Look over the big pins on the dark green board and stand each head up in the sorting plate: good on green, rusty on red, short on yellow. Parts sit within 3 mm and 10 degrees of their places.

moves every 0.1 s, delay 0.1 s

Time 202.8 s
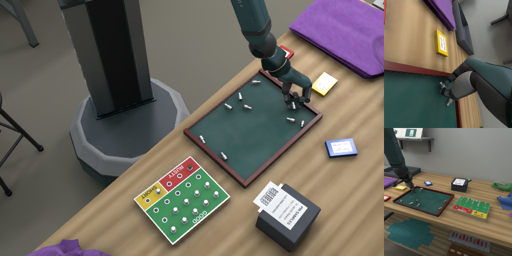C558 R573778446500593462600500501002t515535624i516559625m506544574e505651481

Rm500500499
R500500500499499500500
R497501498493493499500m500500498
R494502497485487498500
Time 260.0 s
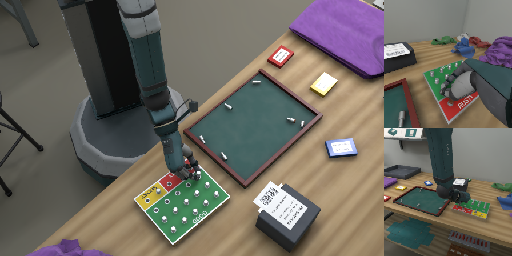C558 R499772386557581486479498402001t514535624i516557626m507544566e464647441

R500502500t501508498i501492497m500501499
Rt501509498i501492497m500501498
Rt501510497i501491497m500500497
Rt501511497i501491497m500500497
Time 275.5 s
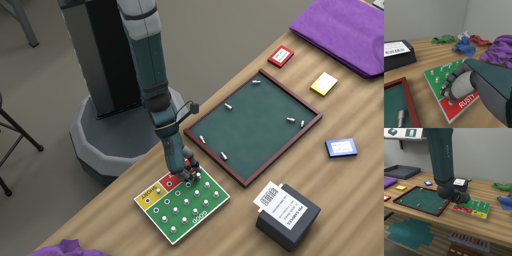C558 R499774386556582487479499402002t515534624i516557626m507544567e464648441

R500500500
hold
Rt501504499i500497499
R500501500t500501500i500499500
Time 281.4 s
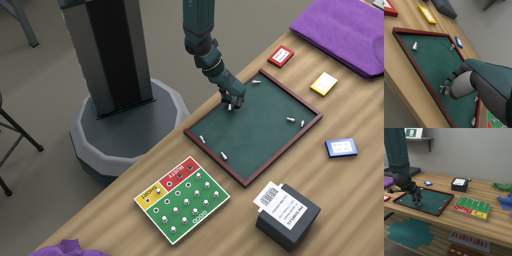C558 R524778446497600494584500445000t515536624i516560625m506543573e494637467

R494501497517536480500i500499500
R494502498515535476500
R494502499513533473500
R493504501510530469500
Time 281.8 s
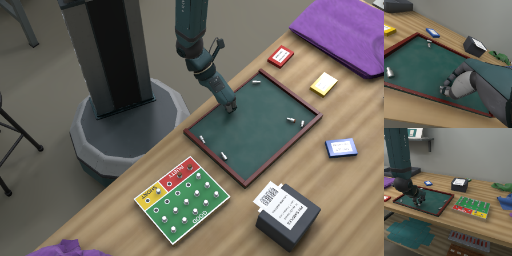C558 R524778446528595514546500411000t515537624i516560625m506543573e492641464

R493504501508526467500
R494504501505520471500
R496503501503513478500
R497502500501506487500
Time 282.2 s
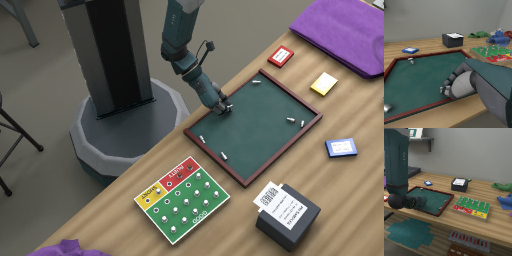C558 R523778446568573507510500401000t515537624i516560625m506543572e492655462

R499501500
hold
hold
hold
R500498500i500499500
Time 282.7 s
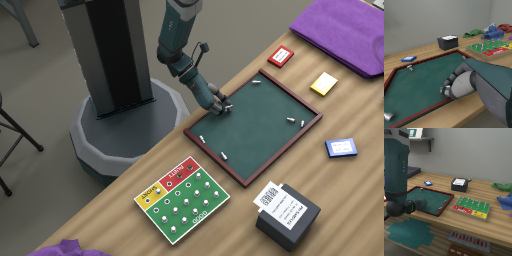C558 R523778446576565504505500400000t515537624i516560625m506543572e491660462

R500493500t500498500i500502500
R500488499t500495500i500505500
R500491499t500487500i500512500m500500501
R500496500t500486500i499511500
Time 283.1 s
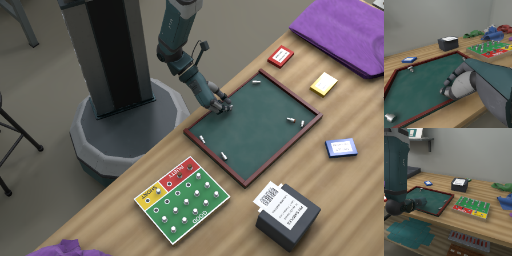C558 R523776446576565504505500400002t515535624i516562625m506543572e491657462

Rm500500501
Rm500500501
Ri500501500
R500500500499500500500t500499500
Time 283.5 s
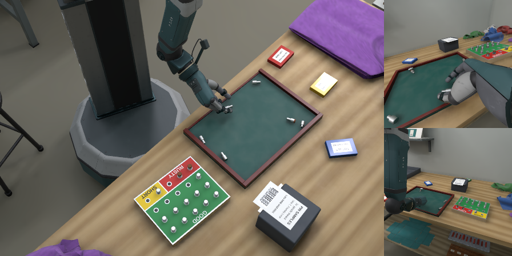C558 R523775446576565504505500400021t515522624i515572625m506543574e491656462

R500499500496497503500
R501497500492493507500
R502495500484487514500
R504495501477481520500
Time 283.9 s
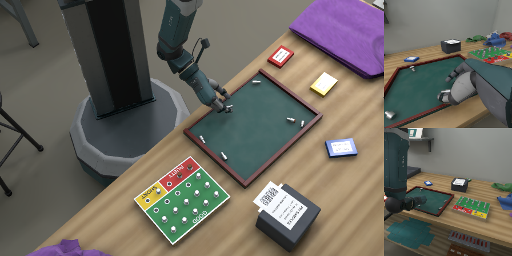C558 R523774446571570503511493401022t515521624i515573625m506543574e491656462

R505495502471476524500
R505496503468473526500
R505497504467472526500
R505499505468472526500
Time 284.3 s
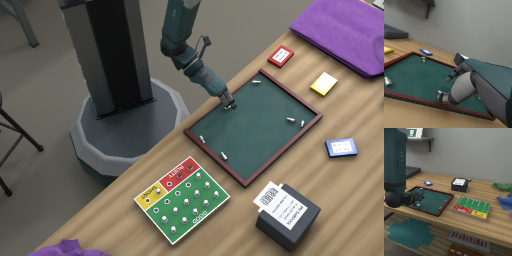C558 R523773446545589489550465421022t515521624i515573625m506543574e493651463

R504500505468473526500
R504501505467472525500
R503502506466472524500
R502503505466472524500
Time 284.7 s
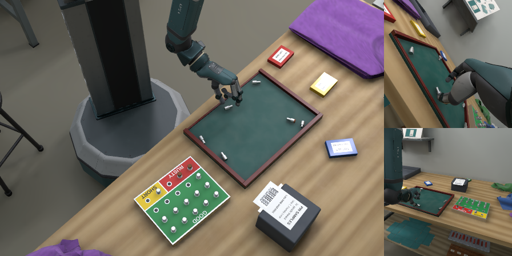C558 R524773447522589459587464466022t515521624i515573625m506543574e495648467

R501504505465473524500
R501505504466474523500
R500505504473479518500
R500506502482486512500
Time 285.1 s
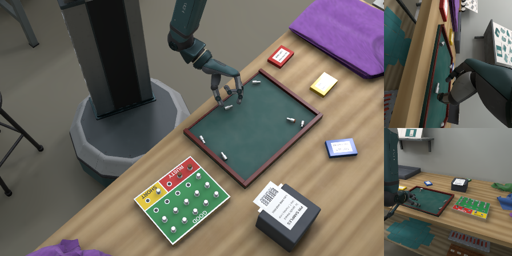C558 R524774447517567428599490514022t515521624i515573625m506543574e498651470

R500507501491493506500
R500509500
R500510500
R500508500500500500500
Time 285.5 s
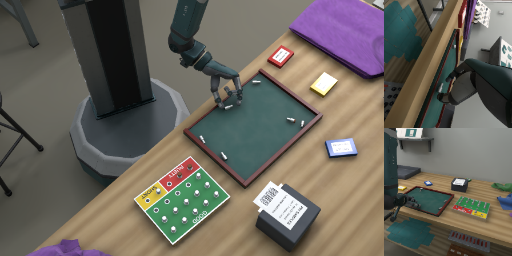C558 R524777448518560422597500523022t515521624i515573625m506543574e499655472

R499505501
hold
R500500500
hold
Rt501505500i500495500
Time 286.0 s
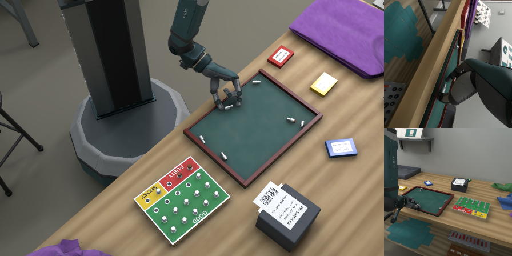C558 R524779448518560422597500523022t515521624i515573625m506543574e499657472

hold
Ri500495500
Rt500505500i500495500
Ri500495500
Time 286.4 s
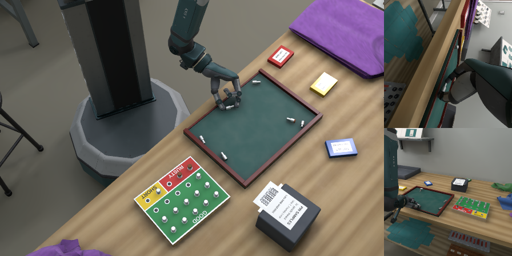C558 R524779448518560422597500523016t515525624i515568626m506543574e499657472

Rt500504500i500494500
R500500500502501500500t500501499i500498499
R501499498509504502500m500500499
R502497496518510503500
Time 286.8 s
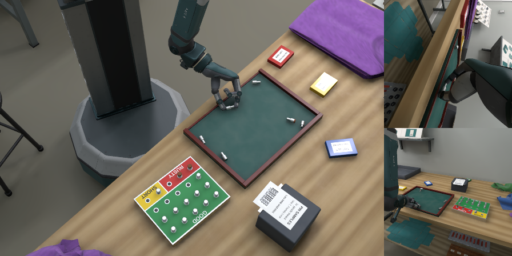C558 R524779448517561423598500522013t514526624i515566626m506543574e499657472

R503496494528517503500t501501500
R504496493534524502500
R504496493534529499500
R503497493532532496500
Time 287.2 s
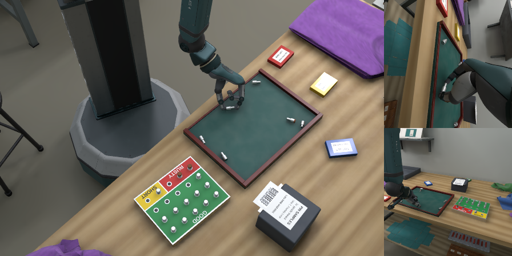C558 R525778446498587451600499495014t514526624i515566625m506543573e497644470

R502498492529534493500m500500499
R501499492527536490500
R500500493524537487500
R498500494521537484500t502502500
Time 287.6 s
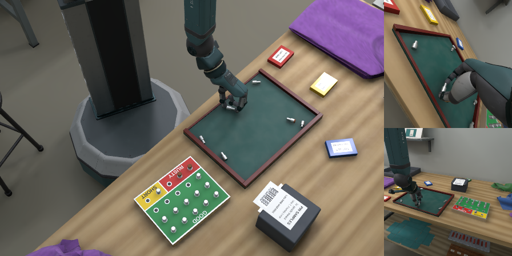C558 R526778445495600492586500449014t514526624i515566625m506543573e494638467

R496500496519537481500
R495501497517536478500
R494502498515535475500
R494503499512532473500i500499500
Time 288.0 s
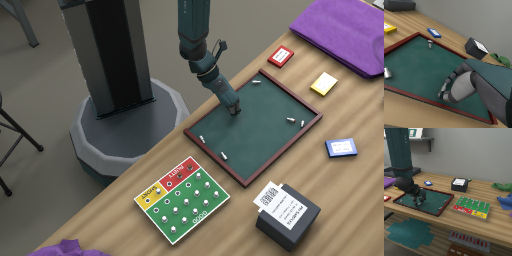C558 R525778444525596513548500412014t515526624i515566625m507543572e492640464

R494503500509525475500t500501500
R495503500505517481500
R497502499502509489500
hold
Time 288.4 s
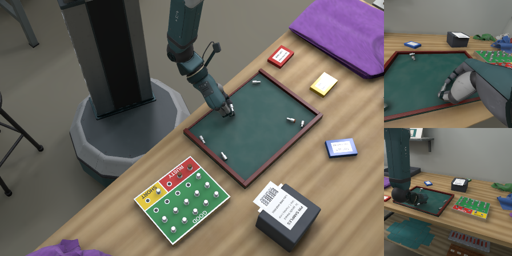C558 R525778444557582511518500402014t516526625i515566625m507543572e492648462

hold
hold
R500500500t499501500
R500498500t499500500i500499500
R500493500t500498500i500502500
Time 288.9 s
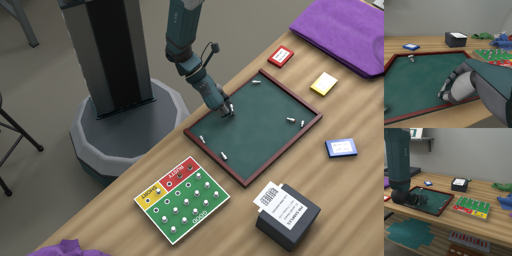C558 R524778444558581510517500401014t516526625i515566625m507543572e491650462

R500488500t500495500i500505500
R500490500t501494500i500507500m500500501
R500496500t500497500i500505500
hold
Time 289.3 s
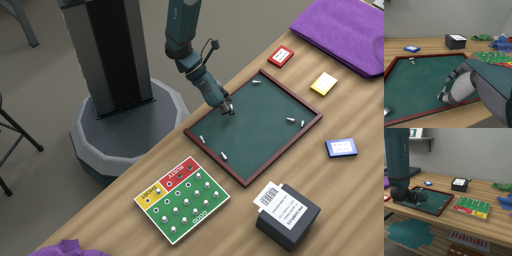C558 R524775444558581510517500402022t516521625i515571625m507543573e491646462

Rm500500501
R500499500499499500500t500507500i500495500
R501498500497496502500
R501497501493492505500
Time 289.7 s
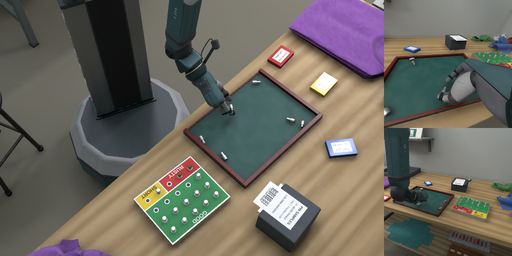C558 R524774444558581510518499402018t516524625i515570625m507543574e491646462

R502497502487485511500t500504500i500495500
R502497503480478515500t499501500i500499500
R503496504475473519500t500502500i500497500
R503497505472470520500i500499500
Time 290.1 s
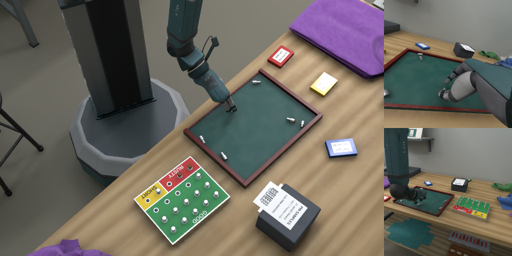C558 R525774445542591503542484411012t515528625i515566625m507543574e492644463

R503498505471469521500t500501500i500499500
R502500506470469521500i500499500
R502501506470469521500
R502502507470469521500
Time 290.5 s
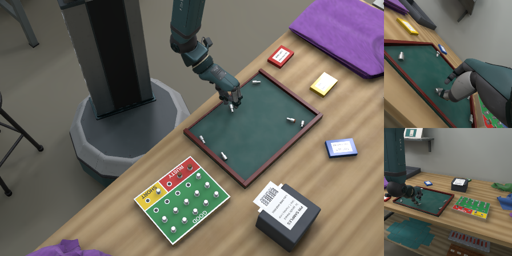C558 R524773445518596476581472448010t515529625i515565625m507543574e494642466

R501503507469470520500
R500504507469470519500
R499504506471473518500
R499504505476478515500
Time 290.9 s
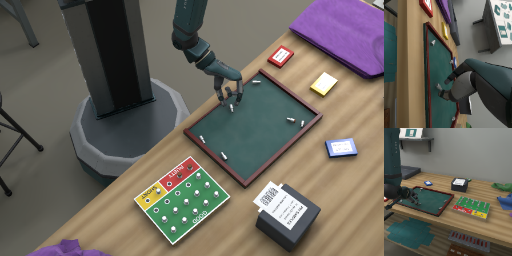C558 R524774447510581442599486497010t515529625i515565625m507543574e497644469

R499504503484486510500
R499503501492493505500
hold
R500501501499499500500
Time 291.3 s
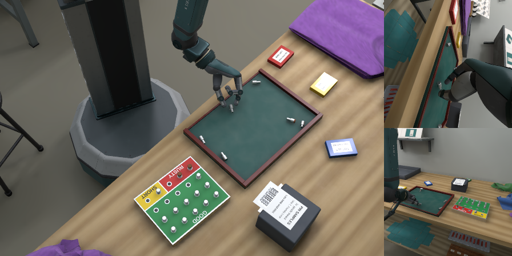C558 R524775447512570429599500517010t515529625i515565625m507543574e498647471

hold
R500500500
R500500500
R501504500
R502508501
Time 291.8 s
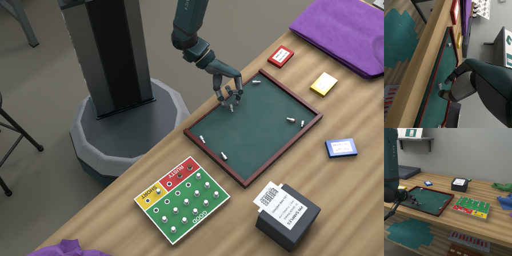C558 R524775447512569429599500517010t515529625i515565625m507543574e499648471

R502509501
R501507500
hold
hold
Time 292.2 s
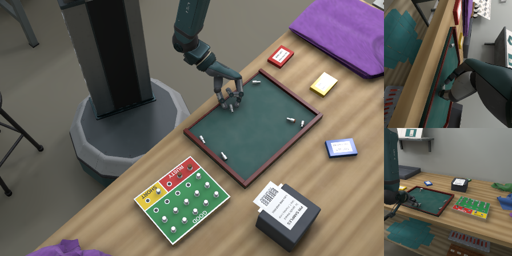C558 R525778447512569429599500517010t515529625i516565625m507543574e499651471

hold
R499503501493497497500t500503499i500499499
R498505502487495494500m500500499
R498505502489496495500i500499500m499500500
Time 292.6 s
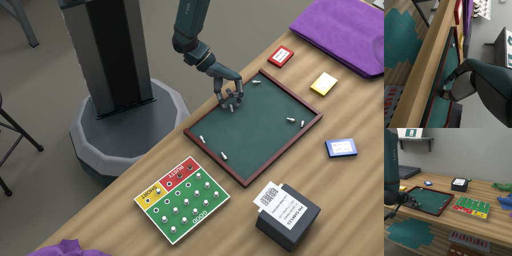C558 R525778447514567427598499518009t515529625i516564625m507543574e499653471

R500502501495498497500t501501500
Rm500500499
hold
R500501500t502502500i500498500
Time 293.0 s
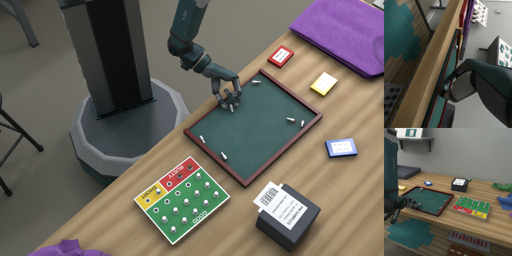C558 R525779448520559421597496522007t514531624i516563625m506543573e499659472

Rt502506499i500494499m500500498
Rt502510497i501491497m500500497
Rt502510497i501491497m500500497
Rt502508498i501493498m500500497
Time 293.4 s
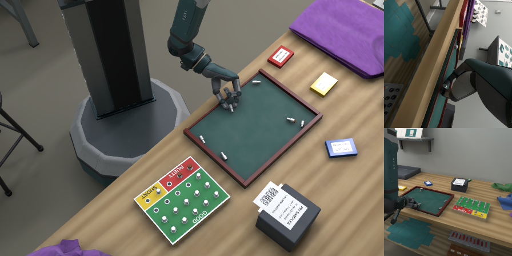C558 R525779448520558421597496522001t514535623i516559625m506543571e499659472

R500501500m500500497
Rm500500497
Ri501493498m500500497
R500497500m500500497
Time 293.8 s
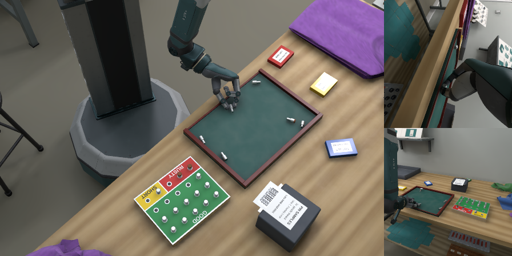C558 R525779448520558421597496522000t514536623i516559624m507543567e499659472

R500493500
R501487499501501499500t501506498i501494498m500501498
R501482498504503498500t500503499i500497499
R503478496513508494500t500501500i500498500m500501500
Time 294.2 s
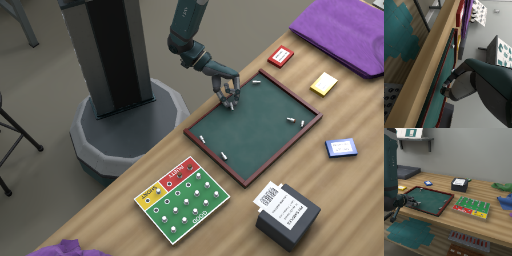C558 R525775448520559422598495521000t515536623i516558624m507544564e499656472

R505477494522515489500t500502500m500500502
R506479492528519486500
R506482491530522484500t500504499
R505485490530523484500i500496499m500500501
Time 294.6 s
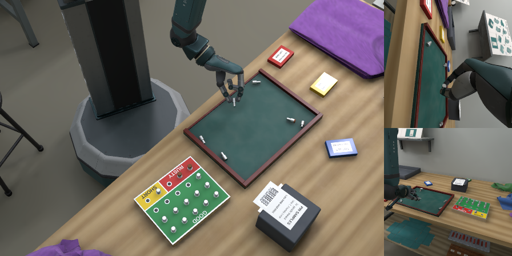C558 R526768446516576437598480501002t515535624i516559625m507544565e498644470

R504487489529523484500i501496499
R503489489529524484500m500500501
R502491489529525483500
R500493489528525483500
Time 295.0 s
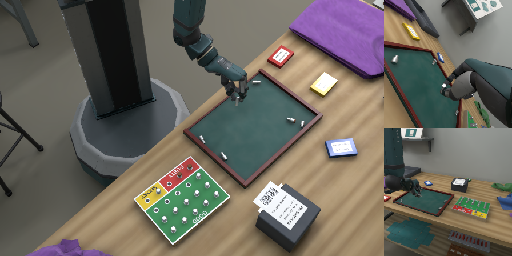C558 R529763443521593471582467453001t514536624i516559625m507544566e494636468

R498495488527526483500
R495496482526527484500t500505499i500495498
R491497474525528484500t500504499
R485500463522530484500t500503499i500496499
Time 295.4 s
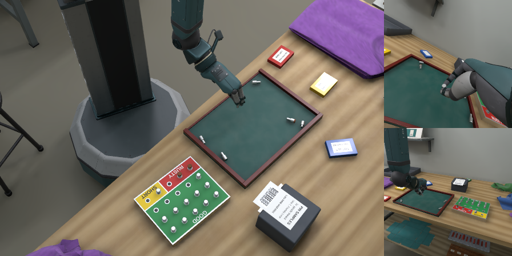C558 R528761438537593496550476417001t514536624i516559625m507544566e490632464

R479502452519530485500t501504499
R472503444515529487500t501505499i501495499m500500499
R467503439511526490500t501506498i501494498
R462504438506521494500t501507498i501493498m500500498
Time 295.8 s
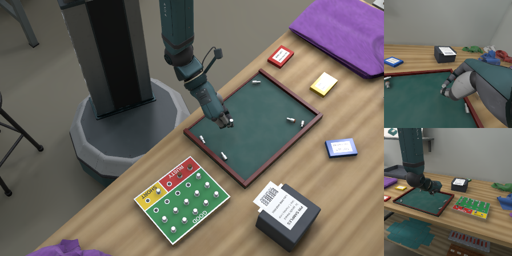C558 R521762419555583500508494401001t514536624i516559625m507544566e482633456

R459505438502517498500t501508497i501492497m500501498
R455506440500515500500t501509497i502491497m500501498
R453508443500514500500
R455512451499512500500m500500499
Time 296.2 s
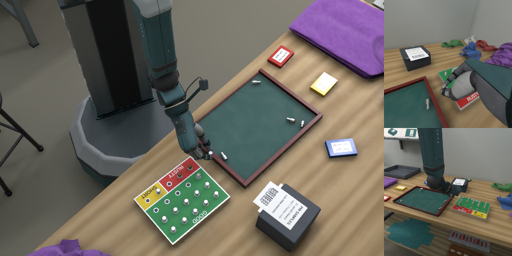C558 R505764394557581490484499401001t514536624i516558625m507545564e469637446

R461516462499509501500
R475515477499505501500
R489511491
R496506498
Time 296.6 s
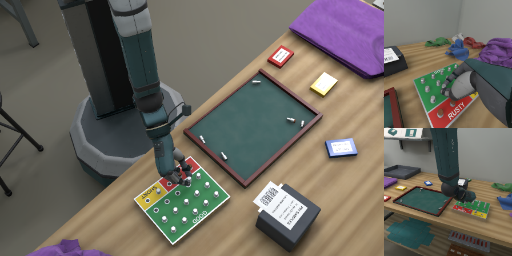C558 R493770381556581483474498404000t514536624i517558625m507545563e460644440

Rt501506499i500495498
Rt501503500i500497499m500500501
Rm500499502
R500501501i500497499
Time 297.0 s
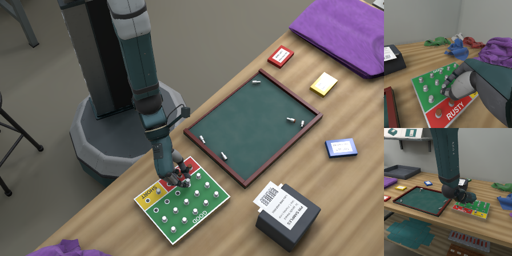C558 R492771381555581483473498404001t514535624i516558625m507545564e459645440

R500504501m500499502
R500507500
R500505500
R500502500
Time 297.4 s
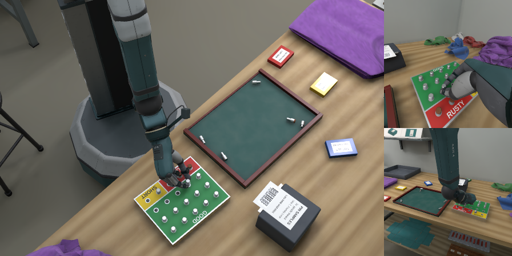C558 R492773381555581483474498404001t515535624i516559625m507544566e459647440

hold
hold
R500502500
R500503500
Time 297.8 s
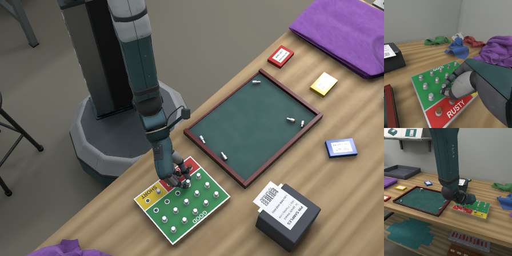C558 R492773381555581483474498404001t515535624i516559625m507544566e459648440

R500504500t500504499i501496499m500500501
R500503500
R499502500
hold
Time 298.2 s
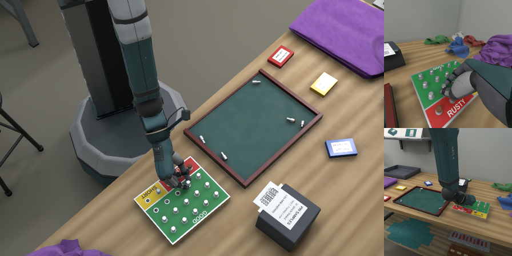C558 R492774381555581483474498404001t515536624i516559625m507544567e459649440

hold
hold
R500501500t500502499i500498499
Rt500501500i499500500
Rt500498500i500502500
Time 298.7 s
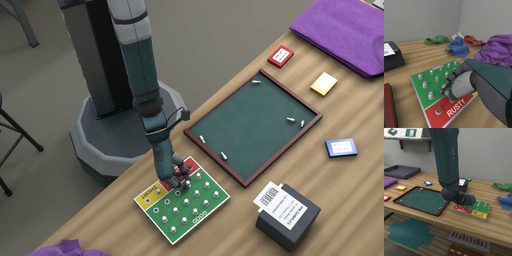C558 R492774381555581483474498404001t515535624i516559625m507544567e459649440

Rt500496500i500504500
hold
Ri500501500
R500499500t500491500i500504500m500500501
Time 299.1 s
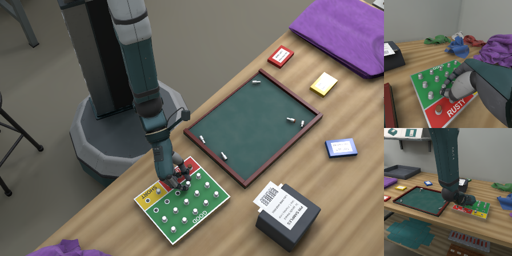C558 R492774381555581483474498404005t515533624i516562625m507544567e459649440

R500492500t500485500i500509500m500499503
R503483502501498502500i499509500m500498504
R519481513501488510500t500494500m499500505
R536485526500476518500i499503500m499501504
